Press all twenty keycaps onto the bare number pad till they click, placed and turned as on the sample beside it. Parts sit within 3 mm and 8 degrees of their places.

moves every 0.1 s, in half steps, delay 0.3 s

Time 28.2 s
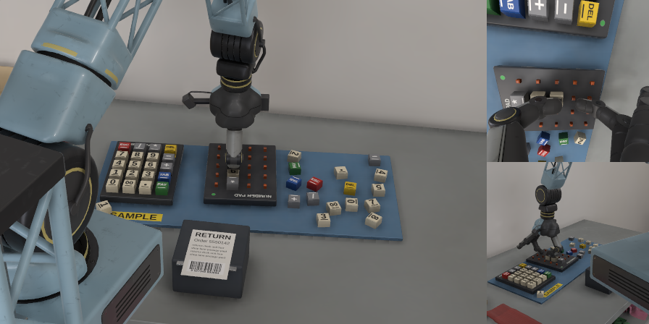C535 R505732590501600509503491600020t500479654i530625657m500522661r470624657e488564527

R510474485t500488507
R523478475t500494502
R544484455502502501500t500502497
R565486439500504500500t500505496
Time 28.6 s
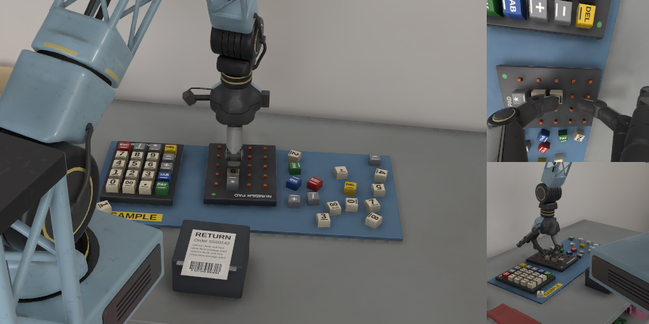C535 R506728589501600510503490599033t500469662i530625657m500525660r470624657e488561524

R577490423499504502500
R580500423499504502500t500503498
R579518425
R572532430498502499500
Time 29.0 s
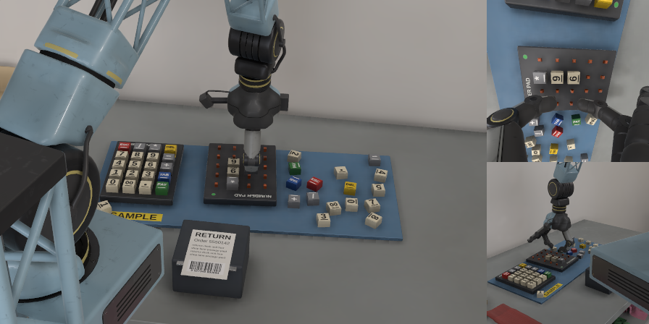C535 R518725577501599510505490599032t500471659i530625657m500525660r470624657e496557516

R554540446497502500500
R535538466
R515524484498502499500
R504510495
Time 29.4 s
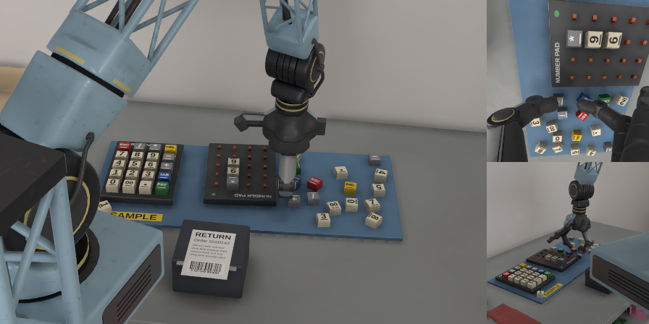C535 R532731563500600509507491599030t500472658i530625657m500525660r470624657e508559509

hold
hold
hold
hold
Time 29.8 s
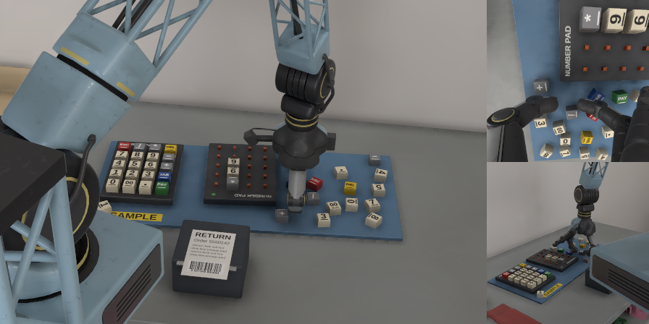C535 R534734561501600508508491599030t500472658i530625657m500525660r470624657e510562510

R493496489503500500500
R488492477
R479492460506502499500
R471496451507504501500
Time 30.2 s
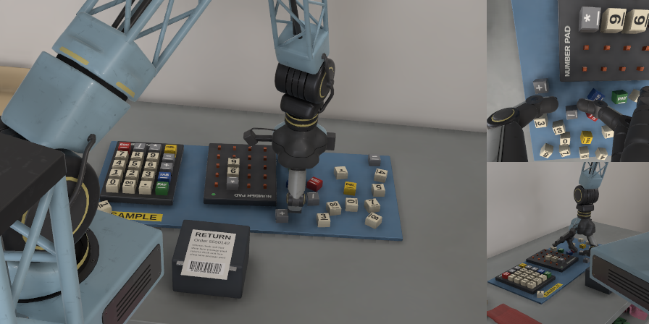C535 R534734561501600509508491599030t500472658i530625657m500525660r470624657e509562510

R474502456506504499500
R484506469503502500500
R491506485
hold
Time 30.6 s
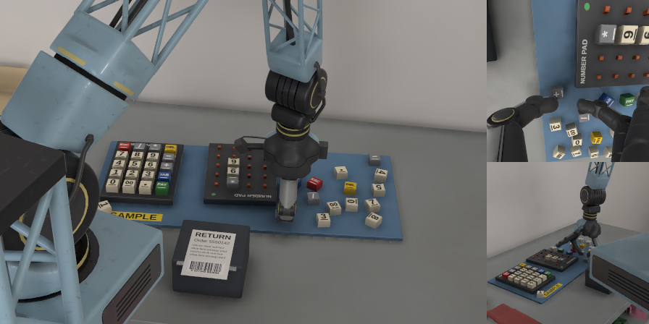C535 R529733552502599513510487599030t500472658i530625657m500525660r470624657e509557505

hold
hold
R500502500
hold
